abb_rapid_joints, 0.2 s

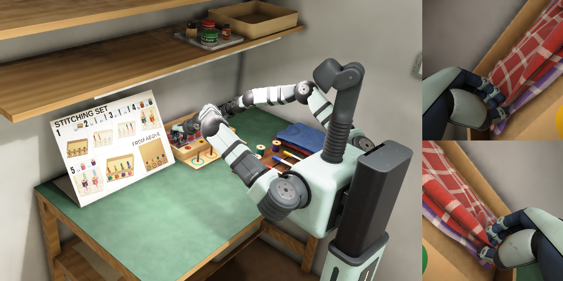R joints 118 8 37 68 28 0 -24, 712 -113 37, 19 2 -98, 98 8 19, 5, tips 13 32 104, 20 50 105, 6 49 105, -8 34 56. L joints 114 6 51 66 47 8 -21, 696 82 35, 19 2 -98, -98 -8 -19, 6, tips 13 -30 104, 20 -48 105, 5 -49 105, -8 -34 55. Torso joints 565. Base. Camera -497 1061 976, 61 -60 -51, -66 -74 7
T_ROB_R: MoveAbsJ [118.5,8.5,36.8,67.7,28.3,-0.5,-24.1], vmax, fine, tool0;
T_ROB_R: g_MoveTo 4.9;
T_ROB_R: Set_thumb [12.9,31.8,104.1];
T_ROB_R: Set_index [19.8,49.9,104.6];
T_ROB_R: Set_middle [5.7,48.6,104.9];
T_ROB_R: Set_ring [-8.4,33.5,55.6];
T_ROB_L: MoveAbsJ [114.3,5.6,51.1,65.7,47.1,8.0,-20.7], vmax, fine, tool0;
T_ROB_L: g_MoveTo 6.0;
T_ROB_L: Set_thumb [12.5,-30.2,104.3];
T_ROB_L: Set_index [19.9,-48.5,105.0];
T_ROB_L: Set_middle [5.4,-49.0,105.0];
T_ROB_L: Set_ring [-8.2,-34.1,55.5];
Set_torso [564.8];
Set_base [0.0,0.0,0.0];

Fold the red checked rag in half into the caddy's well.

T_ROB_R: MoveAbsJ [118.7,8.4,36.8,67.7,28.4,-0.7,-24.1], vmax, fine, tool0;
T_ROB_R: g_MoveTo 11.6;
T_ROB_R: Set_thumb [12.9,26.8,104.1];
T_ROB_R: Set_index [19.8,51.9,104.6];
T_ROB_R: Set_middle [5.7,52.6,104.9];
T_ROB_R: Set_ring [-8.4,33.4,56.0];
T_ROB_L: MoveAbsJ [114.4,5.6,51.1,65.7,47.1,7.9,-20.8], vmax, fine, tool0;
T_ROB_L: g_MoveTo 11.5;
T_ROB_L: Set_thumb [12.5,-26.2,104.3];
T_ROB_L: Set_index [19.9,-52.5,105.0];
T_ROB_L: Set_middle [5.5,-52.0,105.0];
T_ROB_L: Set_ring [-8.2,-34.2,55.9];
